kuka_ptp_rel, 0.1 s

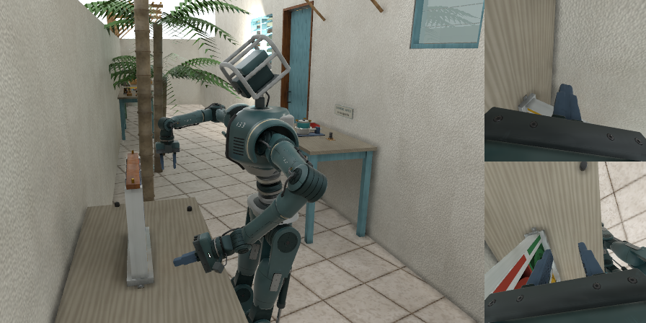R joints 96 87 -100 115 -91 86 118, 357 -414 321, -1 0 -100, -100 0 1, 46. L joints 24 88 -81 120 -70 -38 50, 400 345 232, 91 -24 -34, 32 -9 94, 0. Torso joints 497. Base. Camera 496 1452 865, -25 -93 -27, -96 26 0

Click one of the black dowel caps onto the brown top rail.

R: PTP_REL {A1 -2.34, A2 2.24, A3 -1.42, A4 -1.06, A5 -1.42, A6 -3.51, A7 -3.03}
